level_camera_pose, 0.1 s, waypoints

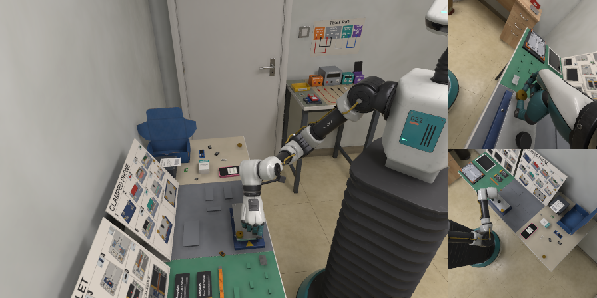R 82 777 658, 0 100 1, -2 1 -100, 12, tips 18 28 107, 18 64 108, 7 45 62, -10 43 56, -22 42 51. Base. Camera 839, -2 54 84, 100 4 0
R520694415500600501498501400012t500500500i500500500m500500500r500500500l500500500 B500500500

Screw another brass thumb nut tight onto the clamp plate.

R520695415500600501498501400000t500503498i501493497m500499501
